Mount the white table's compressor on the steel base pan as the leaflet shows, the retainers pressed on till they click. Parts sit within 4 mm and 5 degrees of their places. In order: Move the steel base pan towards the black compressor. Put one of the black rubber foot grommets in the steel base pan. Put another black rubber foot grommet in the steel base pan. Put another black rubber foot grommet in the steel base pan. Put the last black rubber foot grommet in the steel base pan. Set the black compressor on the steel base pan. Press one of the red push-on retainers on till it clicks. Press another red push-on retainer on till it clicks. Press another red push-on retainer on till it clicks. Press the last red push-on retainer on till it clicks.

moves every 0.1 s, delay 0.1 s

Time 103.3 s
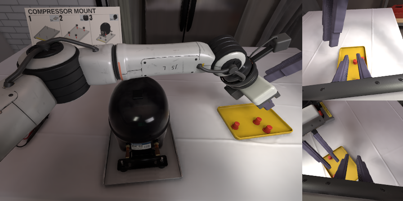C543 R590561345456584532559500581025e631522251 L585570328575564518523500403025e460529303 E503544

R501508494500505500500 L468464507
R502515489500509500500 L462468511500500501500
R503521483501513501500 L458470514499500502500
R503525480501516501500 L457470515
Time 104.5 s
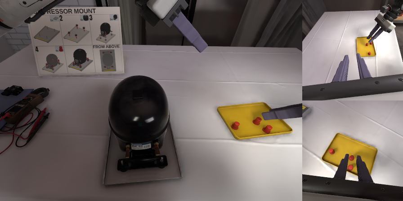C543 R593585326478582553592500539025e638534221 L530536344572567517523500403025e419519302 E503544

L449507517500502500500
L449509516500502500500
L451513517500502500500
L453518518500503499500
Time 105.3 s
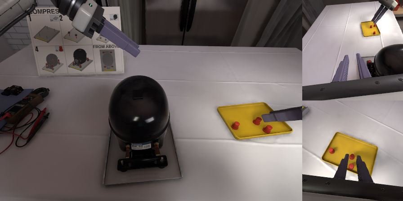C543 R593586325478582553593501537025e638535220 L488549360574566512516500401025e399533294 E503544

L473543518500502500500
L475541517500502500500
L480535514501502499500
L484527511
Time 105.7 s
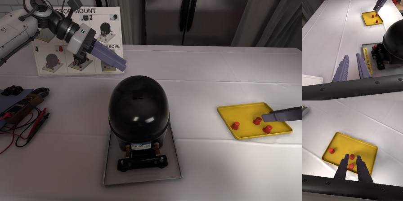C543 R593586325478582553593501537025e638535220 L475567368576565509512500401025e398541293 E503544

L491514506500501500500
L498504502
hold
L500500500
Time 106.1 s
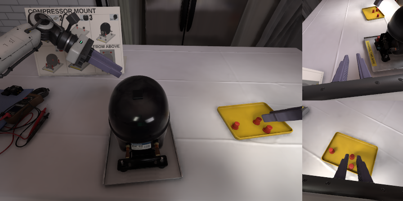C543 R593586325478582553593501537025e638535220 L471574371577564507510500400025e400544294 E503544

hold
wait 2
R501501500
hold
hold
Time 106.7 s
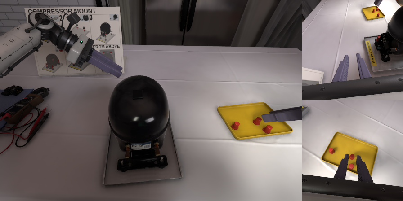C543 R594586325478582553593501537025e638535220 L471574371576564508510500400025e400544294 E503544

hold
R497509505
R494518509
R495521507
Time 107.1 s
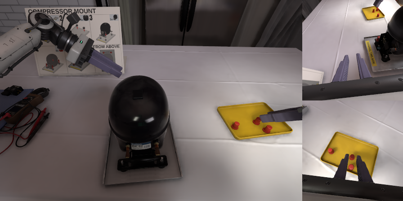C543 R593589327478582553593501537025e638535221 L471574371576564508510500400025e400544294 E503544

R498518503
R500510500
hold
R500500500
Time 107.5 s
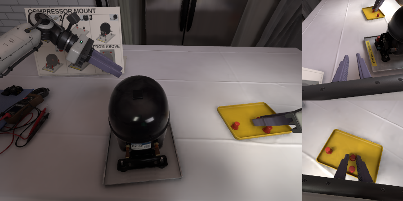C543 R592595328478582553593501537025e638535224 L471574371576564508510500400025e400544294 E503544

hold
R500500500500500499475
hold
R500500500500500500500
hold
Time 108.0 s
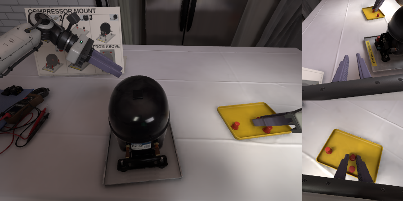C543 R592595328479582553593500537025e638534224 L471574371576564508510500400025e400544294 E503544

hold
hold
R500498500
R498486501
R492475504500498500500
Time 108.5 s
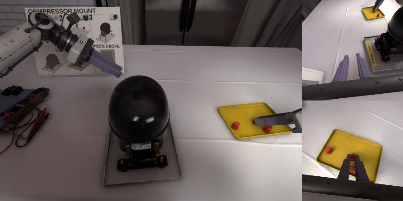C543 R592595328479582553593500537015e638534224 L471574371576564508510500400025e400544294 E503544

R476477512500495500500
R460484521500493500500
R452490525500492500500e491484547
R451492525501492500500
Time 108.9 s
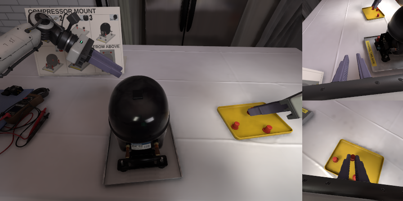C543 R582586333475582552590500543015e637532233 L471574371576564508510500400025e400544294 E503544

R452493526501492500500
R451496526500492501500
R451497526501491501500
R452498525501491501500e475491541
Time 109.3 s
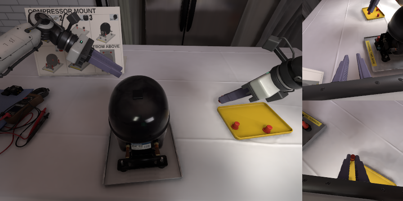C543 R560583344469582548584500554015e630526254 L471574371576564508510500400025e400544294 E503544

R452500525501491500500
R451500525501490500500
R451502524500490500500
R451502524500490500500
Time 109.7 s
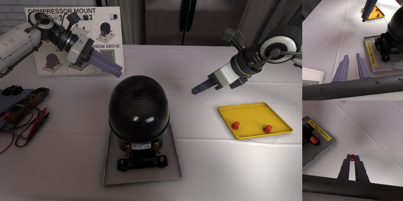C543 R539583355462582543575500566015e617523273 L471574371576564508510500400025e400544294 E503544

R451504523501491500500
R451506522501491501500
R452509522501491500500
R455512521501491500500
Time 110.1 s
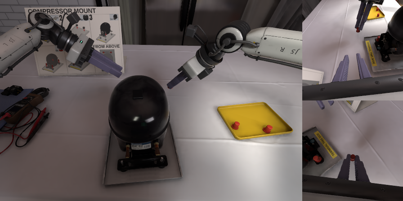C543 R517584365456582537565501576015e600525288 L471574371576564508510500400025e400544294 E503544

R465516516501493500500
R477518511501496500500
R489518506
R497517502
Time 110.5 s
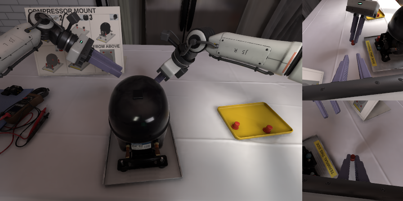C543 R501591372453582532556500583015e584531295 L471574371576564508510500400025e400544294 E503544

R501510500500500500500
R501503500
hold
hold
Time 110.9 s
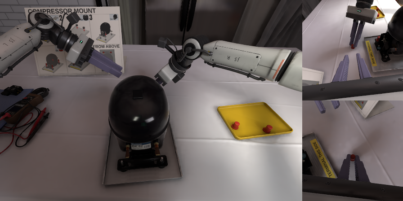C543 R500596373453582532556500583015e583534296 L471574371576564508510500400025e400544294 E503544

R500500500500500500510
hold
hold
hold
R501498500 L502501500
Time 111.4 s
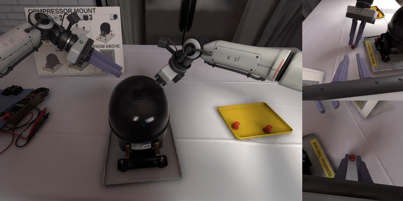C543 R500596373453582532556500583025e583534296 L471574371576564508510500400025e400544294 E503544

R505487498e505489498 L510505501
R511477497500501501500 L520509502500499500500e506502503
R527480500500505501500 L530513502e510503505
R542490503501510502500 L536516503e515506506
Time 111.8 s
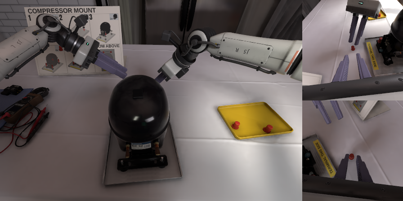C543 R504589372453581533558500582025e585530295 L477576371576564508511500401025e401544295 E503544

R550496506502512502500 L538519503500499499500e517510507
R551497507502513502500 L536516503e517509506
R551498507501513502500 L529514503e516505506
R552499508501513502500 L522511503e513504504
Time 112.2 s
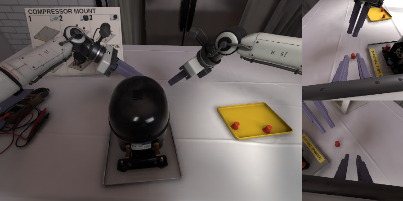C543 R526587375457579544572500570025e600527288 L493584372577563509511500401025e409548298 E503544

R552498508502513501500 L512504502
R552498507502513501500 L503501500
R552498506502513501500
R553498507502513501500
